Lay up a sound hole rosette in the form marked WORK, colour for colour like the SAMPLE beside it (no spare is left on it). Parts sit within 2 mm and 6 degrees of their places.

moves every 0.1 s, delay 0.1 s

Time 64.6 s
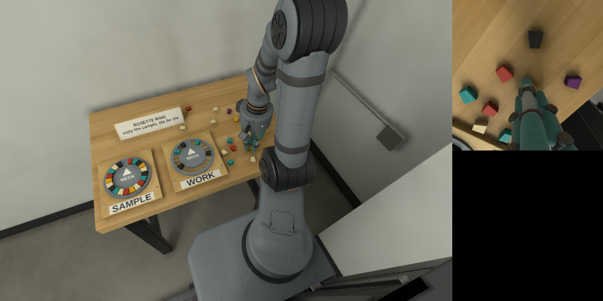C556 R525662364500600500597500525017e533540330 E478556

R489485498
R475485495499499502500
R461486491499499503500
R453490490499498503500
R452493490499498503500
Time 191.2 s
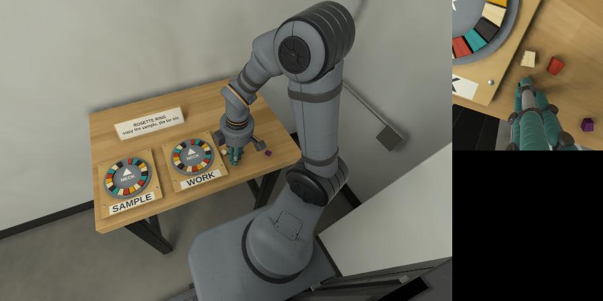C556 R510664351500600500498500600020e534543325 E478556

hold
hold
hold
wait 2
R500494500
R500489500
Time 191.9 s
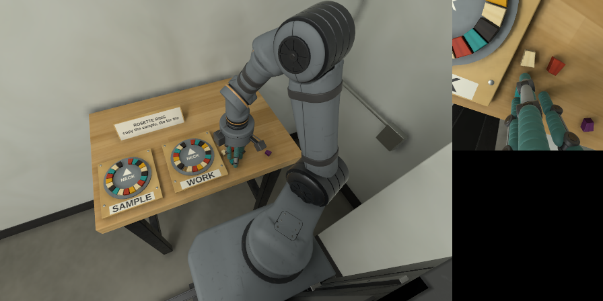C556 R510663351500600500498500600031e535543324 E478556

R500491500500505500500
R499496500500511500511
R498497500500519500500
R498496500500526500500
R497495500500528500500
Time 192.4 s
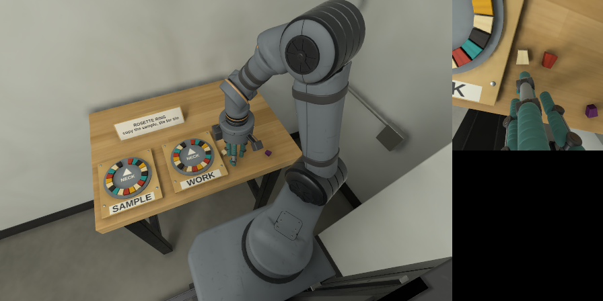C556 R510660351500600500520500598039e536542323 E478556

R497495500500529500500
R497495500500529500500
R497496499500529500500
R497497499500528500500
R497498500500526500500
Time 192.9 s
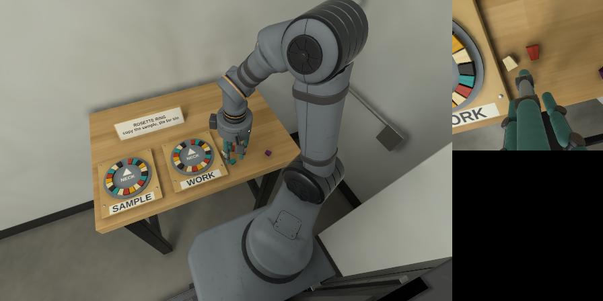C556 R508657351500600500572500569042e536541322 E478556

R498498500500520500500
R499499500500513500500
R500500500500506500500
hold
hold
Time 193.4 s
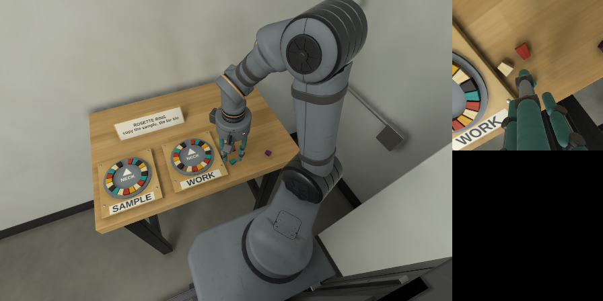C556 R508657351500600500586500552042e536540322 E478556

R501505497500500500488
R502510495
R502512497
R501512499
R500509500
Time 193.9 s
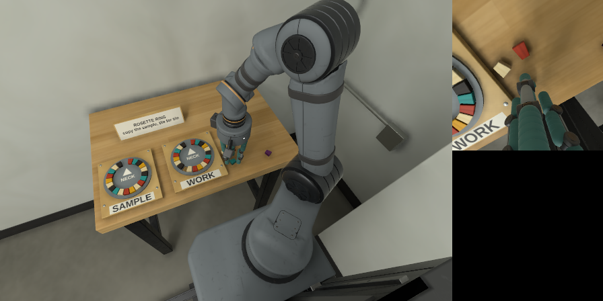C556 R508661350500600500586500552030e534541323 E478556

R500505500
hold
hold
R500500500500500500483
hold
hold
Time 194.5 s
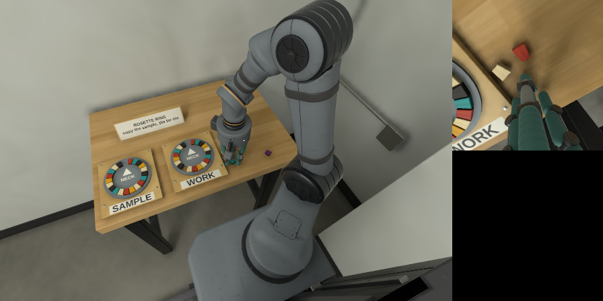C556 R508663350500600500586500552029e533542324 E478556

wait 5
R500500500500500500505
hold
hold
R500500500500500500504
hold
hold
R500494500
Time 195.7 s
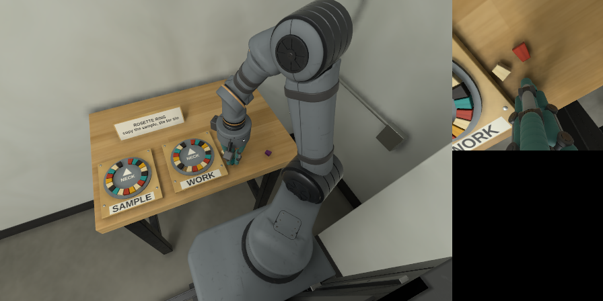C556 R508663350500600500586500552017e533542324 E478556

R500489500
R497486499500497500500
R492485498499493501500
R478485495497488501500
R465485493496484502500
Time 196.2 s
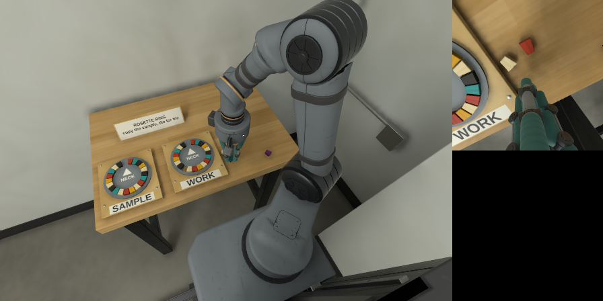C556 R503655349499600498580502560017e534540321 E478556

R455489491496482502500
R452494489496482503500
R451498488496482504500
R451501489496482504500
R456504490497482504500
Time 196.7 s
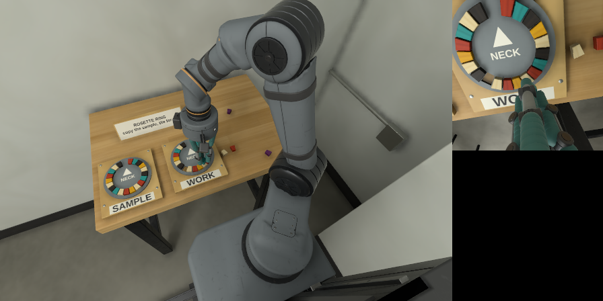C556 R480652343496600491557510582017e523542324 E478556

R463506492498483505500
R476506495498488504500
R489505498499492503500
R497503500
hold
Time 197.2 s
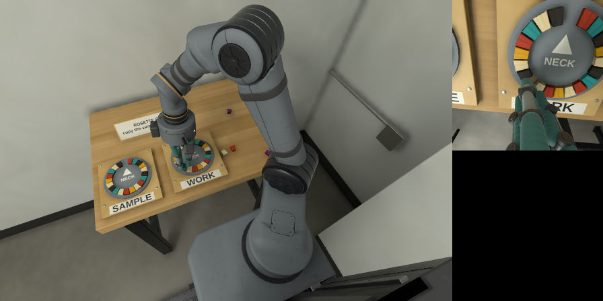C556 R466655340494599486535515592017e511545327 E478556

hold
R500503500499500500500
R500507500e499506503
R500509500
R501508500
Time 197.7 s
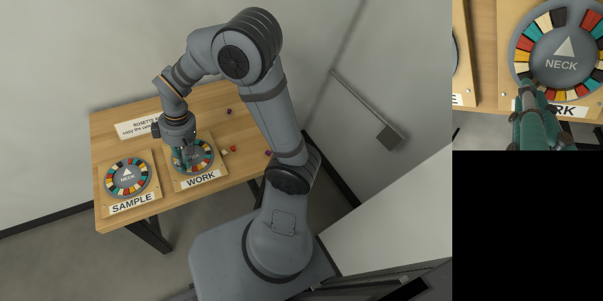C556 R466657340494599485535516592017e510547328 E478556

hold
R500502500
R501501502
R501501503
R501501503502500499500
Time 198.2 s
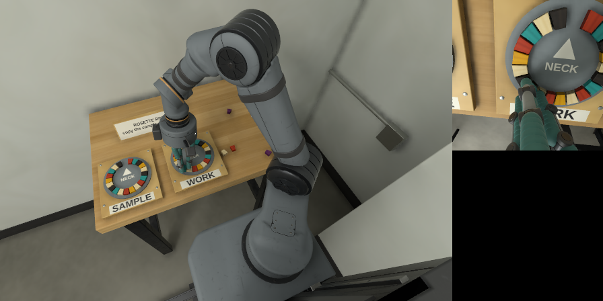C556 R466659341493599486535516592017e510547329 E478556

R501501502505500498500
R500501500507500497500
R500501499508500497500
R500501499507500498500
R499501499506500498500
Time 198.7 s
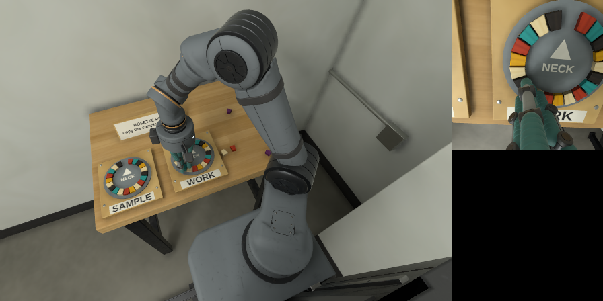C556 R467659341498600498536503593017e508546325 E478556

hold
hold
hold
R500500500500500500510
R500500500500500500505
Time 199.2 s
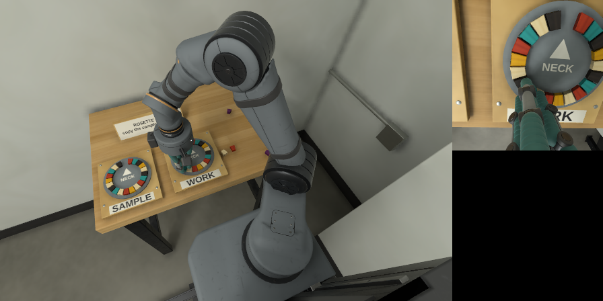C556 R466659341499600500536500593017e507546324 E478556

hold
hold
hold
hold
R500495500
R501489501
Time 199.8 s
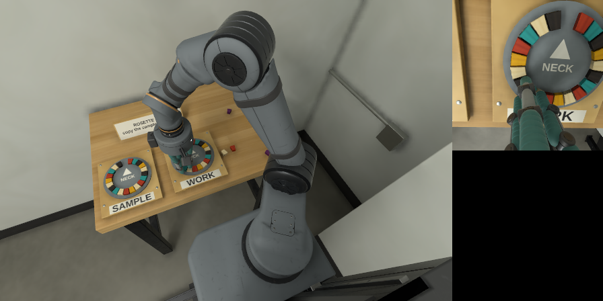C556 R467659341499600500536500593022e507546324 E478556

R501484501500501500500
R501480502500504500540
R504469505500508500540
R507459508500510499540
R509456510500511499540
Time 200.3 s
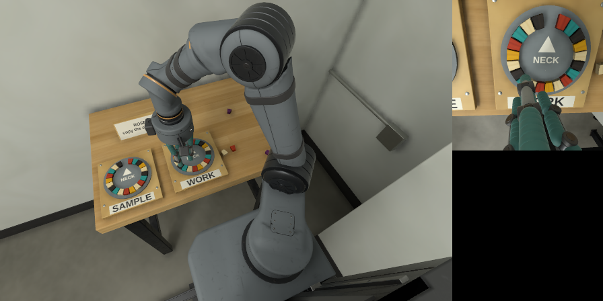C556 R468646342499600500544500590031e514543322 E478556

R508459510500512499540
R506469507500509499540
R503480504500506499540
R501491502500503499539
hold
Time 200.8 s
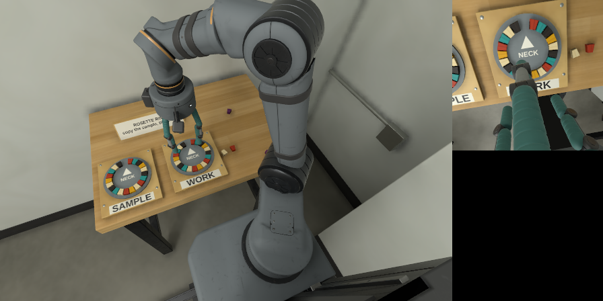C556 R471629346499600500557500582079e522539319 E478556

hold
hold
hold
hold
hold
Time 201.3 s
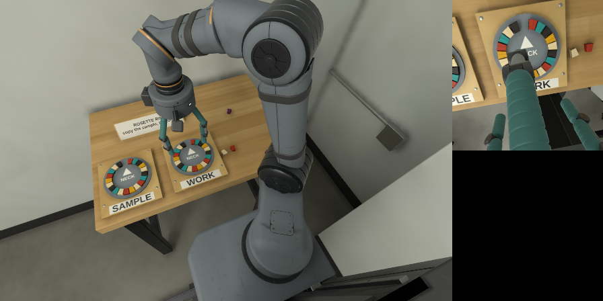C556 R471629346500600500557500582100e521539319 E478556

hold
hold
hold
hold
hold
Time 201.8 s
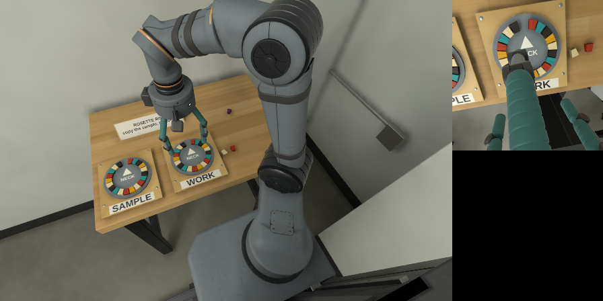C556 R471629346500600500557500582100e521539319 E478556

done
